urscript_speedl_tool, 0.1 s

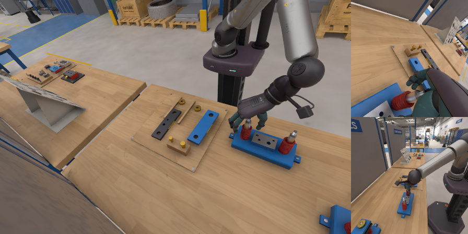R 174 498 361, -1 100 2, -100 -1 5, 63, tips 14 8 125, 24 85 126, 6 86 125, -10 40 62, -22 40 56. Base. Camera 575, -13 73 67, 99 17 0

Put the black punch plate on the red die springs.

speedl(in_tool([0.004, -0.001, -0.057, 0.00, 0.00, 0.00]), a=5)
rq_move(87)
set_thumb([0.000, 0.000, 0.000])
set_index([0.000, 0.000, 0.000])
set_middle([0.000, 0.000, 0.000])
set_ring([0.000, 0.000, 0.000])
set_little([0.002, -0.001, 0.010])
set_base([0.000, 0.000, 0.00])
